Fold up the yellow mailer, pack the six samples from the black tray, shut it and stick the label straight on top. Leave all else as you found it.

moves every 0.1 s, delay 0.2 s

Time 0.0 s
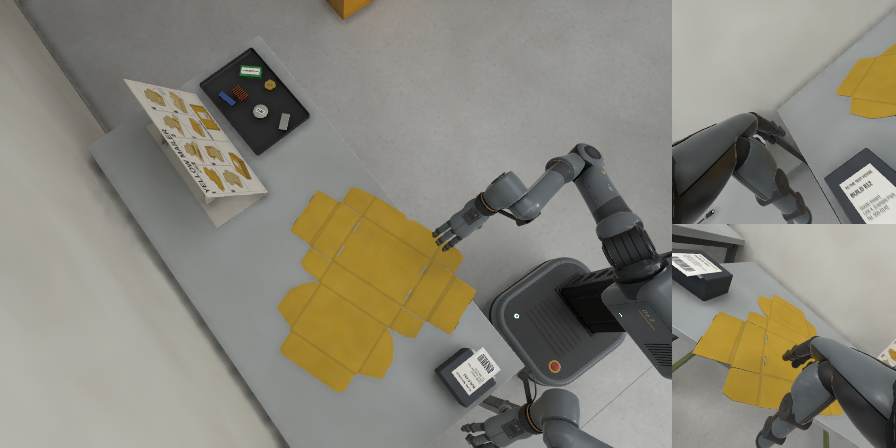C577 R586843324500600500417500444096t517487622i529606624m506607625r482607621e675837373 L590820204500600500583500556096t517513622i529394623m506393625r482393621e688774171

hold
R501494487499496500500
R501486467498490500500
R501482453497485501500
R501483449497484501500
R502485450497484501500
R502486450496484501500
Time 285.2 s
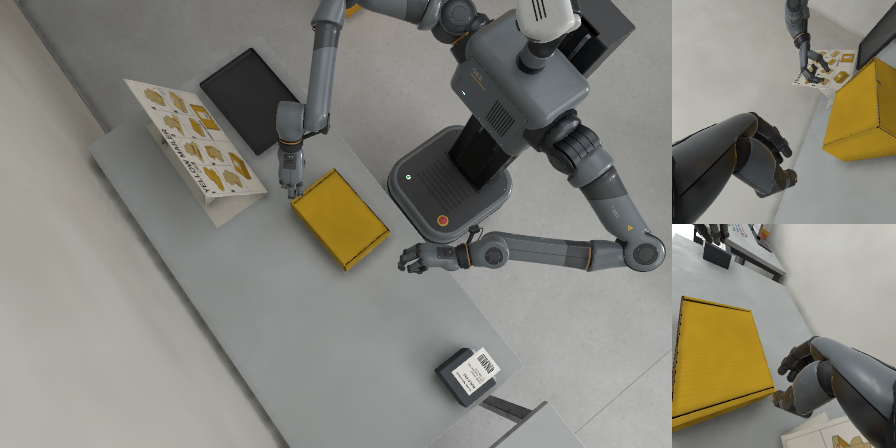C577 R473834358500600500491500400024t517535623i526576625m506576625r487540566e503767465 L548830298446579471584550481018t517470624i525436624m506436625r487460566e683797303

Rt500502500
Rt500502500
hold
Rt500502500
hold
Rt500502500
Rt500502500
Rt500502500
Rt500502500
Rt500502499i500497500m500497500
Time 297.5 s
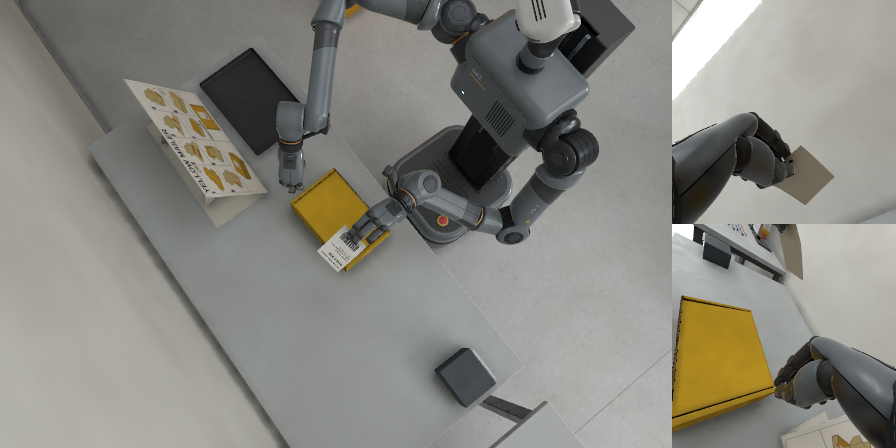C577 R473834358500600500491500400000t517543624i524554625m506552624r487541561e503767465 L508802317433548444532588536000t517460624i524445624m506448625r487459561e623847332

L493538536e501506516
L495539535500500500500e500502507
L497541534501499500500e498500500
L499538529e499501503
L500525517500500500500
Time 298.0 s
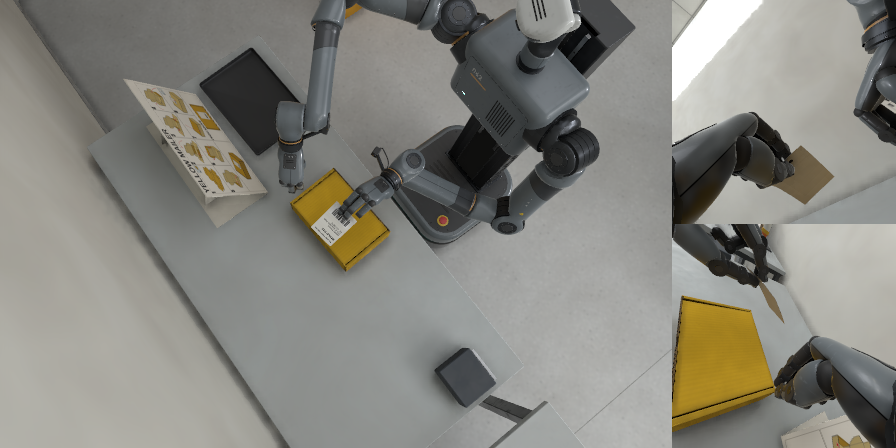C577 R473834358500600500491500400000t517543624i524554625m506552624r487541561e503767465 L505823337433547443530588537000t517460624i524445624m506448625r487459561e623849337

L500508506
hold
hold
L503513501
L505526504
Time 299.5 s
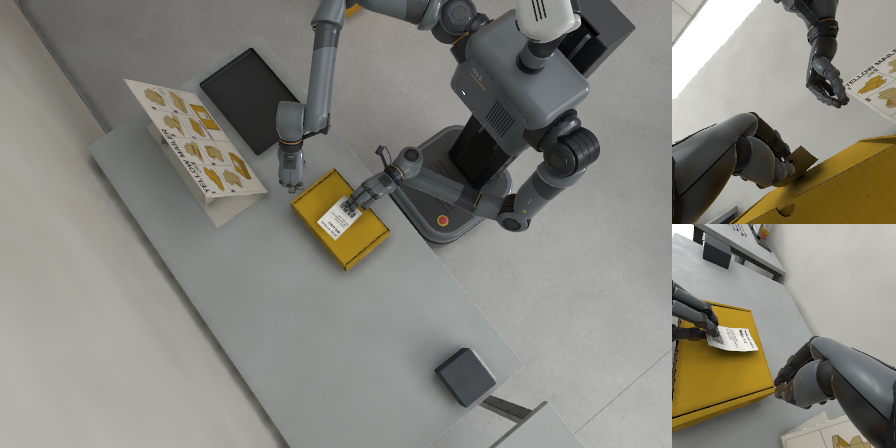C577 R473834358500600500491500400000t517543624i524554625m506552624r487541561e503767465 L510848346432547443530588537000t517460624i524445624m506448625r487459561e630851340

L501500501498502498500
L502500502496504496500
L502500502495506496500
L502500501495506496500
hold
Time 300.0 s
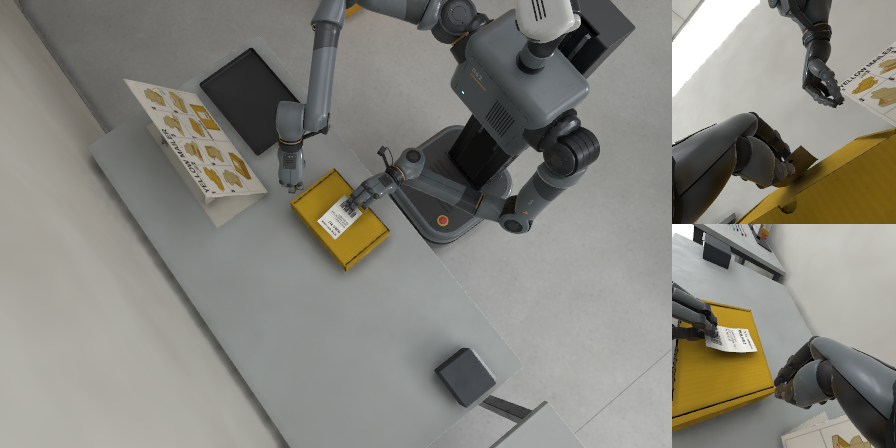C577 R473834358500600500491500400000t517543624i524554625m506552624r487541561e503767465 L511849347432547445536588531000t517460624i524445624m506448625r487459561e632850337

hold
hold
R512506485500496500500
R524512470500493500500 L500500500500501500500
R528515463500491500500e494507469
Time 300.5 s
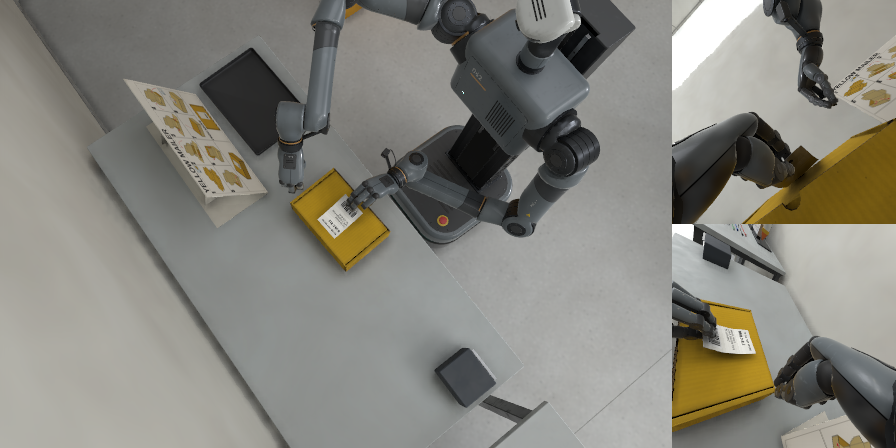C577 R475835356500600500493500400000t517543624i524554625m506552624r487541561e503768463 L511849347431548445539588527000t517460624i524445624m506448625r487459561e633850336

R528514463500491500500 L500500499500501500500
R529514464500491501500
R527514466500492501500 L500500501
R522516472499494500500
R515519480499495500500
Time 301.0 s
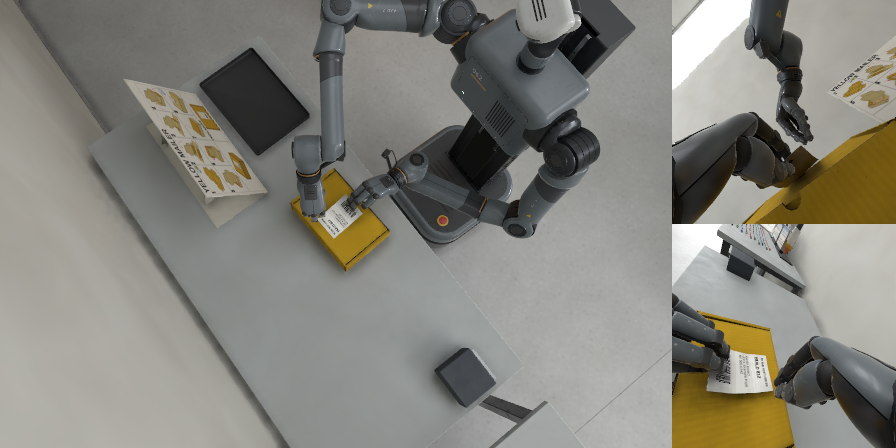C577 R490843336500600501510501400000t517543624i524554625m506552624r487541561e501773446 L511849347430548446539588527000t517460624i524445624m506448625r487459561e633850335

R507520491
R502519498e500507494
R501515501e500503497
R500510500
R500509501t501512496i499493498m500496498 Lt501494498i500501500r500499499
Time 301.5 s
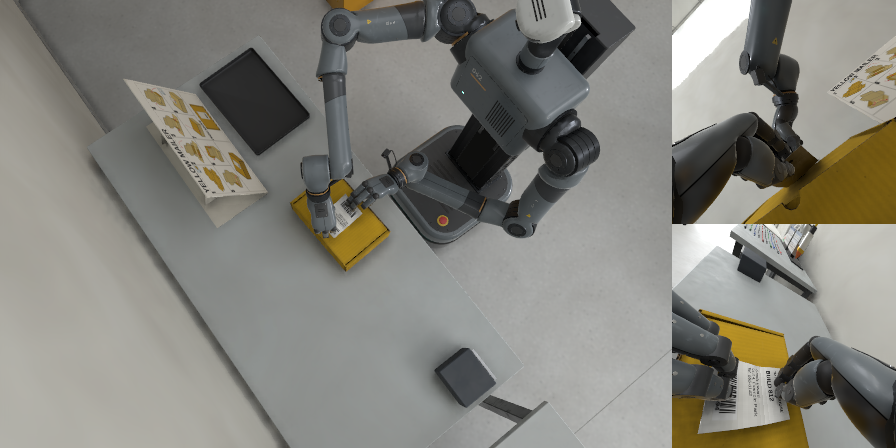C577 R494852331500600500514500401000t517543624i524554625m506552624r487541561e501778440 L511849347430548446539588527000t517460624i524446624m506448625r487459561e633850335

Rt503520492i499489496m500492496r500500499
Rt503521491i499488495m500492495r500501498
Rt502516493i499491496m500494497
R500507502t503516493m500495497
R502501504t503519492i499490496m500494497r500500499
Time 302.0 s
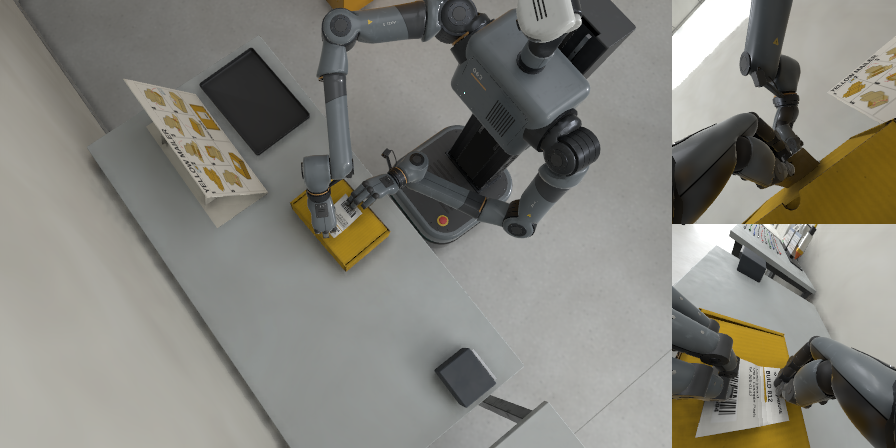C577 R495852330500600499514499401000t516545623i524553625m506550623r487542559e501778440 L511849347430547446539588527000t517460624i524446624m506448625r487458560e633850335

R505496506t503520491i499488495m500493496 L499500499
R509497508r500500498
R511502509i499488495 L499499499
R507510507
R502513502 L499500499
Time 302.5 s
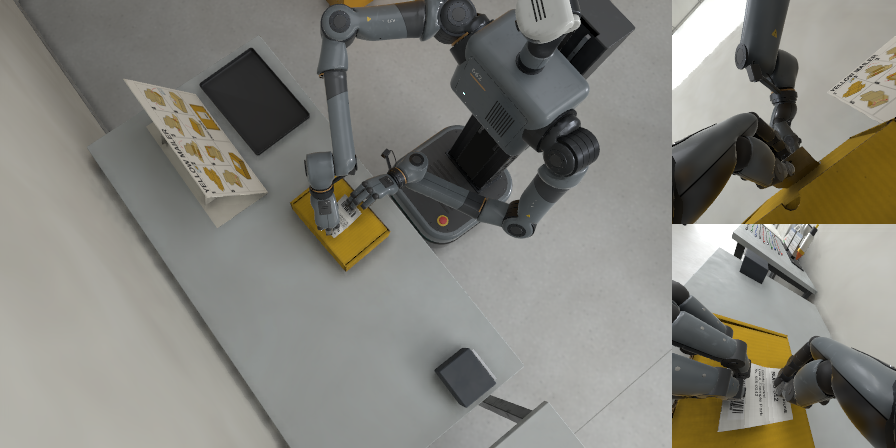C577 R498852334500600500514500401000t516545623i524553625m506551623r487542557e501777443 L511849347430547446539588527000t517460623i524446624m506447625r487458560e633850335

R500512501
hold
hold
hold
L498502498
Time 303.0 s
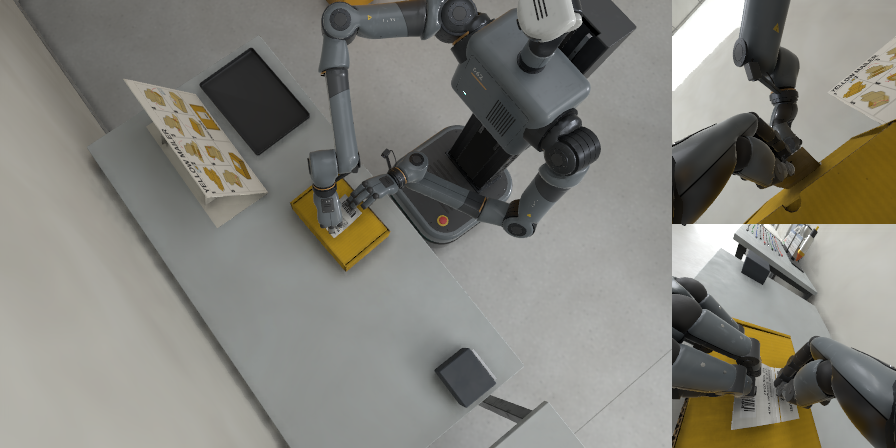C577 R498852334499600498514499401000t516545623i524553624m506551623r487542557e501778444 L511848347430547446539588527000t517460623i524446624m506447625r487458560e633850335

hold
L498502498
hold
hold
L498501498
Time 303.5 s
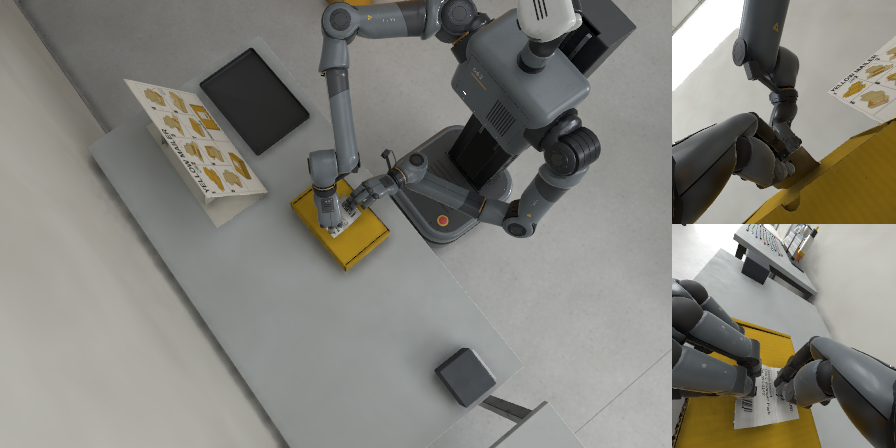C577 R498852334499600498514498401000t516545623i524553624m506551623r486542557e501778444 L511849347430547446539588527000t517460623i524446624m506447625r487458560e633850335

Lt500496499i500501500m500503498
Lt500499500m500501500
Lt500501500i500499500m500499500
Lt500501500m500499500
Lt500502500i500498500m500498500
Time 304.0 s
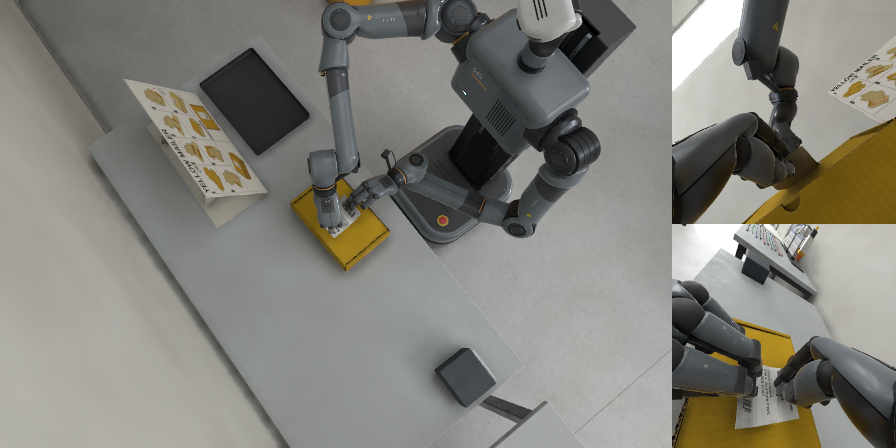C577 R498852334499600498514498401000t516545623i524553624m506551623r486542557e501778444 L510849347430547446539588527000t517461624i524445625m506447625r487458560e632850335

Lt500503500i500497500m500497500
Lt500507500i501494500m500493500r500500501
Lt500511500i501492500m500491500r500501504
Lt499511499i501495500m500493499r500501505
Lt499508499i500497500r500501504
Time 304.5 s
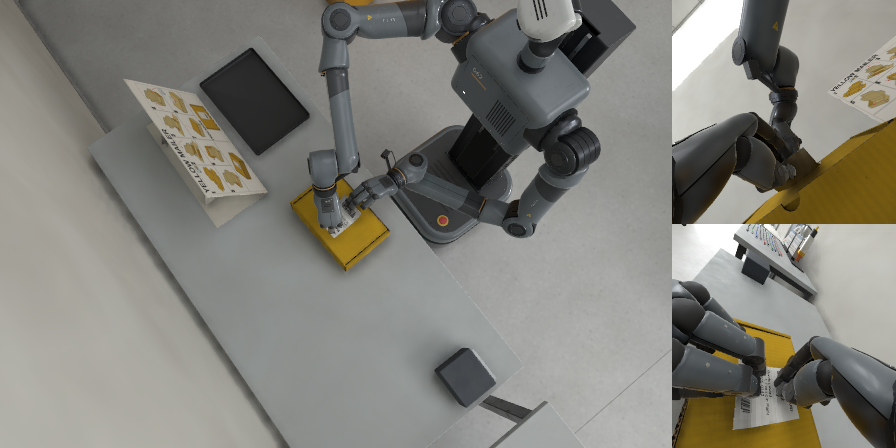C577 R498852334499600498514499401000t516545623i524553624m506551623r487542557e501778444 L510849347430547446539588527012t518467624i525439624m506439625r487458561e632850335

Lt499505500r500501503
hold
hold
Lt499499500r500500501
Lt499498500
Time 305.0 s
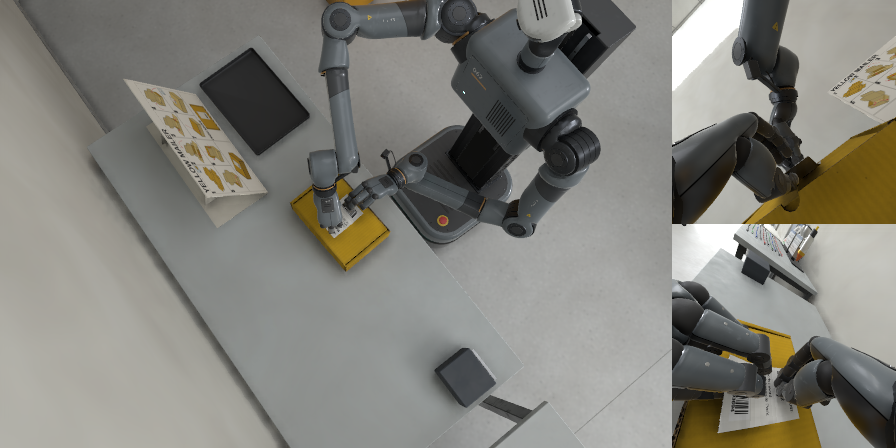C577 R498852334499600498514499401000t516545623i524553624m506551623r487542557e501778444 L510849347430547446539588527024t517476623i525436624m506436624r487460566e632850335

Lt499497500
hold
Lt499498500
L499501499501500499500t499498500
L498501498504500496500
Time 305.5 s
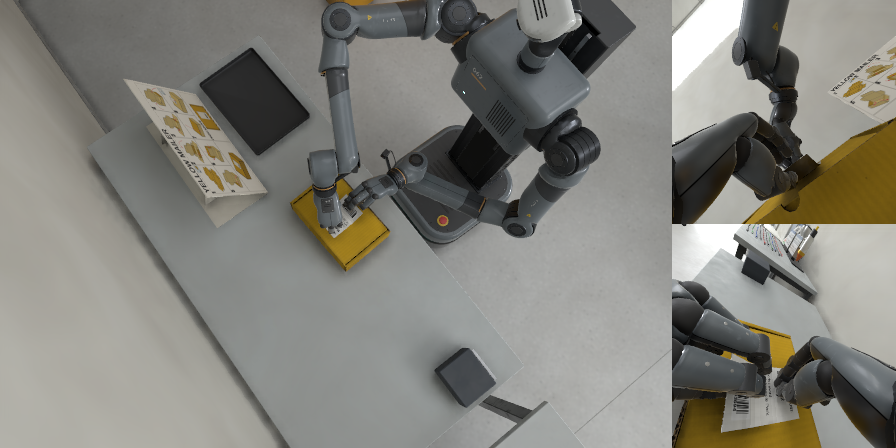C577 R498852334499600498514499401000t516545623i524553624m506551623r486542557e501778444 L510849347430547446539588527020t517472623i525436624m506436624r487460567e632850335

L498500497507500492500
L498499497508500490500t499499501e501501506
L499500498508500490500
L499500498508500490500
L500500499509500490500t499501500
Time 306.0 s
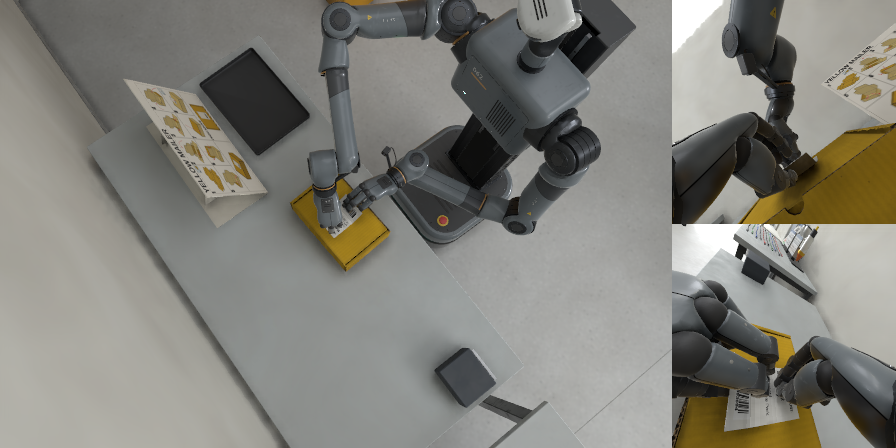C577 R498852334499600498514499401000t516545623i524553624m506551623r486542557e501777443 L510849346438562453551578536018t517470624i525436624m506436624r487460567e633850338

L500500499509500490500
L500500499508500491500
R500512502 L501500500508499491500
L502501501508499491500t501500499e492500501
L503501503505500494500e494498492
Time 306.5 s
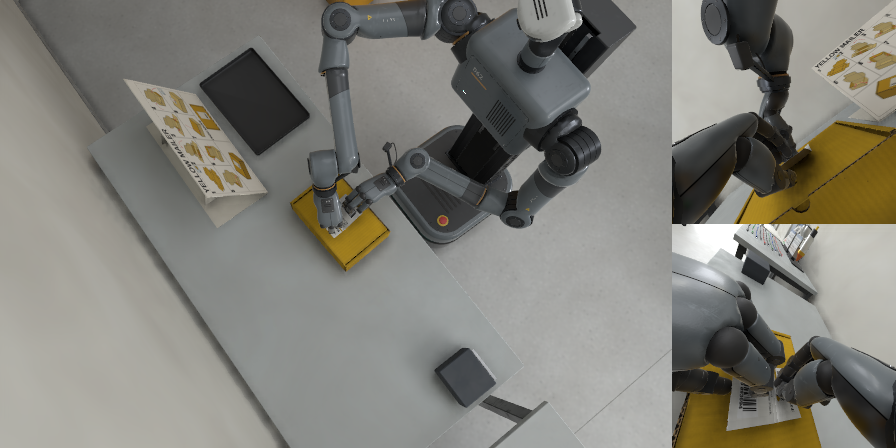C577 R498852334499600498514499401000t516545623i524553624m506551623r486542557e501777444 L511849347451579464564561547019t516471624i525436624m506436624r487460567e631852344

L504500504e498498491
L505501505e502499496
L506501505
L507501506
L507501506
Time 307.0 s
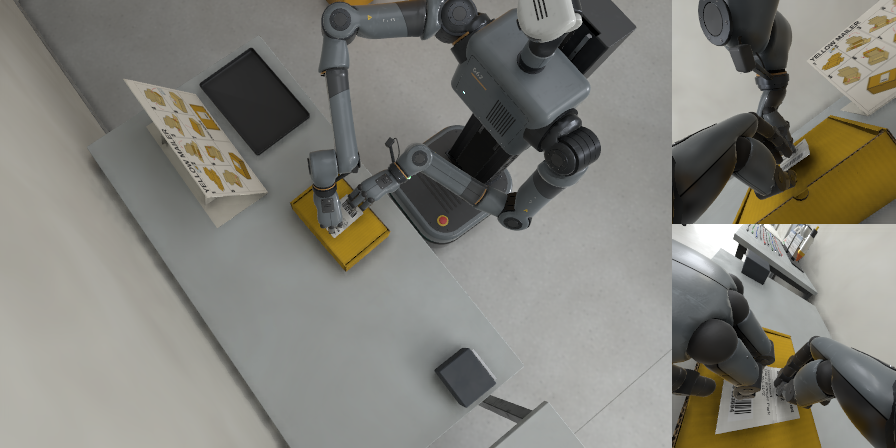C577 R498852334499600498514498401000t516545623i524553624m506551623r486542557e501778444 L515850350455583468567556550019t517471623i525436624m506436624r487460567e631851341

L504501503
hold
hold
L498501499
hold
hold
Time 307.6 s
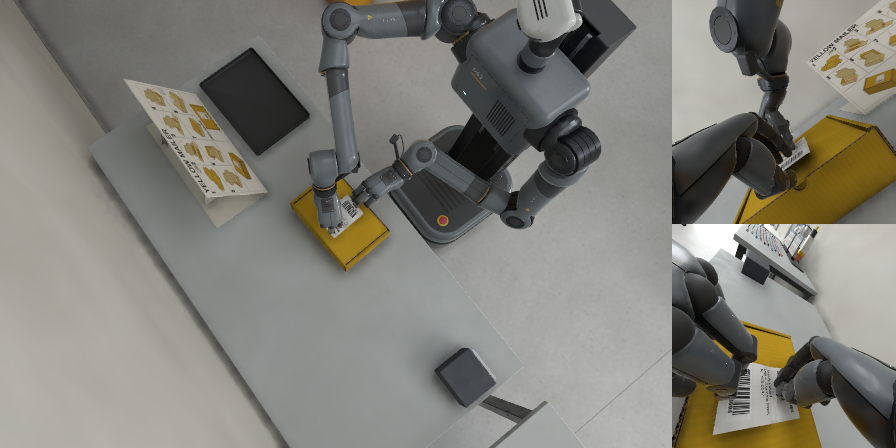C577 R498852334499600498514498401000t516545623i524553624m506551623r486542557e501778444 L517849352455583467567556550019t517471623i525436624m506436624r487460567e632852342

L507496488
L514491476
L518489471
L517489472e520495484
L517489472e520494484
R500511502 L515490473e519494486
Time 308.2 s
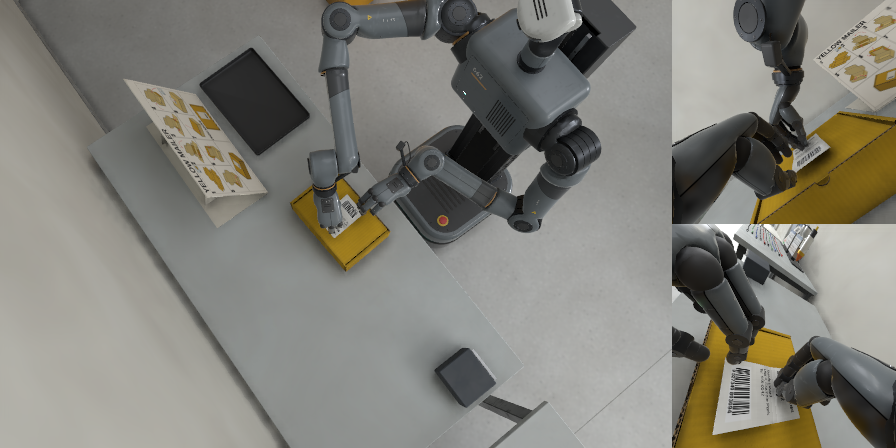C577 R498852334499600498514498401000t516545623i524553624m506551623r486542557e501778444 L523846343455583468567555550019t517471623i525436624m506436624r487460567e641850337

R500504502 L512493477
R502497503 L507495482
R509496508 L505496485
R515497513 L505496487
R512504511 L506496487
